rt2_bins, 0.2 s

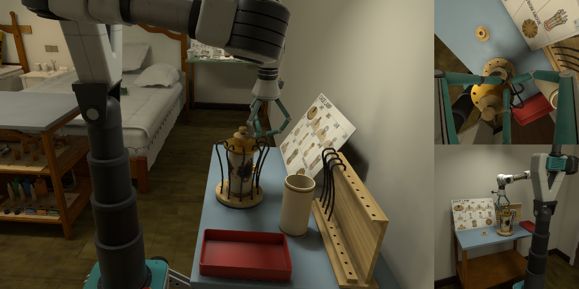R 477 70 200, 0 0 -100, 36 -93 0, 22, tips 0 -18 168, 15 9 167, -15 9 168. Base. Camera 338 -847 601, 0 91 -42, 100 2 2

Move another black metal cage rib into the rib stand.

0 128 128 124 128 128 128 228 128 130 128 126 127 128 130 126 128 128 128 128
